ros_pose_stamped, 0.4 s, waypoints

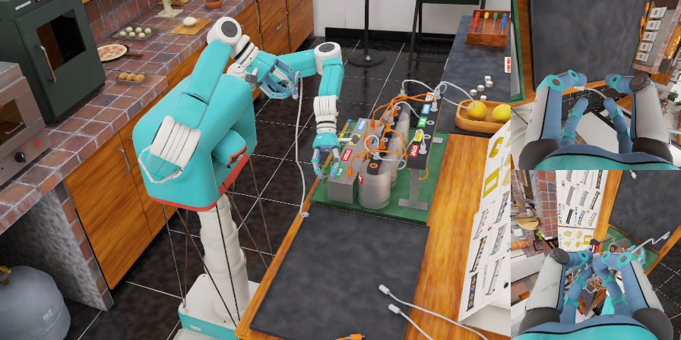R 408 -154 524, 70 12 -70, -64 55 -54, 7, tips 0 -14 121, 4 0 116, 0 6 116, -15 0 121. L 448 -14 171, 20 -69 -69, 81 -28 52, 36, tips 0 25 123, 25 0 123, 0 -25 123, -25 0 123. Base. Camera 850 -1213 1138, -38 71 -59, 91 40 -11
right_pose: {position: {x: 0.4085, y: -0.1536, z: 0.5238}, orientation: {x: -0.457, y: 0.801, z: -0.132, w: 0.363}}
right_gripper: {position: 0.0067}
right_thumb: {thumb_x: 0.0000, thumb_y: -0.0143, thumb_z: 0.1214}
right_index: {index_x: 0.0041, index_y: 0.0000, index_z: 0.1158}
right_middle: {middle_x: 0.0000, middle_y: 0.0058, middle_z: 0.1164}
right_ring: {ring_x: -0.0145, ring_y: 0.0000, ring_z: 0.1209}
left_pose: {position: {x: 0.4482, y: -0.0142, z: 0.1710}, orientation: {x: 0.796, y: 0.462, z: -0.094, w: 0.380}}
left_gripper: {position: 0.0360}
left_thumb: {thumb_x: 0.0000, thumb_y: 0.0247, thumb_z: 0.1231}
left_index: {index_x: 0.0248, index_y: 0.0000, index_z: 0.1231}
left_middle: {middle_x: 0.0000, middle_y: -0.0247, middle_z: 0.1233}
left_ring: {ring_x: -0.0248, ring_y: 0.0000, ring_z: 0.1230}
base: {forward: 0.0000, left: 0.0000, turn_left: 0.000}

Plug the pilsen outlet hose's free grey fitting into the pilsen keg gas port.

right_pose: {position: {x: 0.4093, y: -0.1531, z: 0.5239}, orientation: {x: -0.457, y: 0.801, z: -0.132, w: 0.363}}
right_gripper: {position: 0.0000}
right_thumb: {thumb_x: 0.0000, thumb_y: 0.0046, thumb_z: 0.1085}
right_index: {index_x: -0.0154, index_y: 0.0000, index_z: 0.1000}
right_middle: {middle_x: 0.0000, middle_y: -0.0146, middle_z: 0.1003}
right_ring: {ring_x: 0.0184, ring_y: 0.0010, ring_z: 0.0918}
left_pose: {position: {x: 0.4482, y: -0.0137, z: 0.1714}, orientation: {x: 0.796, y: 0.462, z: -0.094, w: 0.380}}
left_gripper: {position: 0.0363}
left_thumb: {thumb_x: 0.0000, thumb_y: 0.0248, thumb_z: 0.1231}
left_index: {index_x: 0.0246, index_y: 0.0000, index_z: 0.1233}
left_middle: {middle_x: 0.0000, middle_y: -0.0247, middle_z: 0.1236}
left_ring: {ring_x: -0.0256, ring_y: 0.0000, ring_z: 0.1234}
base: {forward: 0.0003, left: 0.0000, turn_left: 0.000}
